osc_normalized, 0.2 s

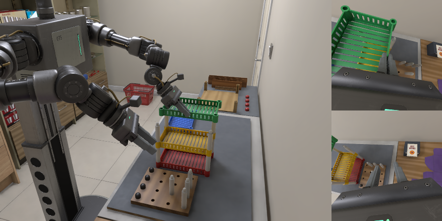R 609 -398 363, 68 18 -71, 26 -97 0, 38. L 665 -52 301, 71 -5 -71, -7 -100 0, 4. Base. Camera 788 -986 781, -20 87 -45, 98 22 -1

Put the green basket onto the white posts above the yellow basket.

[0.000, 0.000, 0.000, 0.000, 0.000, 0.000, 0.31, -0.052, -0.097, -0.035, 0.000, 0.000, 0.000, 1.00, 0.000, 0.000, 0.000]
